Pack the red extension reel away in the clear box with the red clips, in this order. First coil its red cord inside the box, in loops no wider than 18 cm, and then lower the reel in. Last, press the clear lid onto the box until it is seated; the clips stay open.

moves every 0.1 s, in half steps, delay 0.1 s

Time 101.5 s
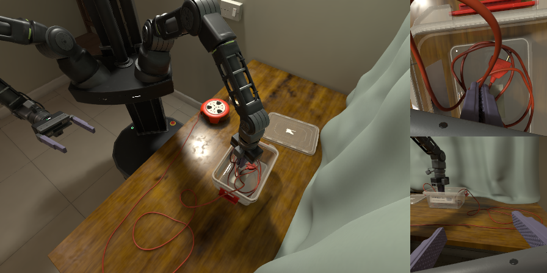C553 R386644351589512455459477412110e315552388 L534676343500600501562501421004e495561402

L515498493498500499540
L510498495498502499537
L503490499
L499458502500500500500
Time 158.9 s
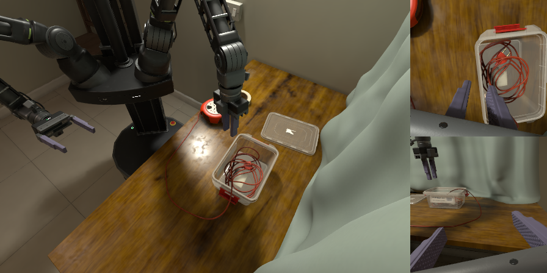C553 R386644352589512455459477412110e315553388 L520638356508599489561486422027e482532431

L441516425503550497500
L432520409501556496500
L433520411501556496500
L433520411501558496500
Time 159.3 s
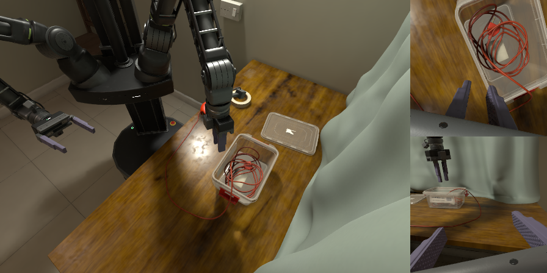C553 R385644351589512455459477412110e315553388 L507642337506599488525487404027e480537418

L433520411501558496500e494536437
L436526415499556496500
L441536420499554496500
L445552428505544498500
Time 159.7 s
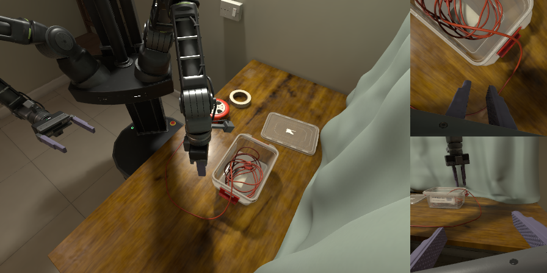C553 R385644352589512455459477412110e315552388 L495647320504599488487488402027e478543407

L448566436511534499500
L451582439512530502500
L456592444511528504500
L464592456509524503500
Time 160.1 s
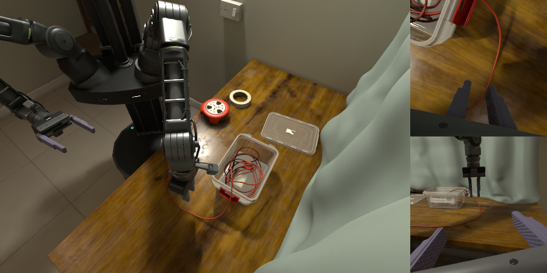C553 R385644351589512455459477412110e315552388 L482666304501600497459498409027e473567385

L476584471506518502500
L489570488
L499554497500502500472
L502528501
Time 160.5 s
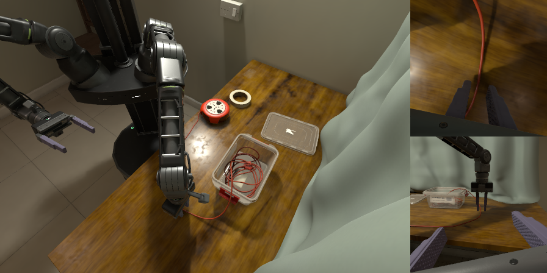C553 R385644352589512455459477412110e315552388 L478682300500600501451501413027e471583378

L502508501
hold
hold
hold
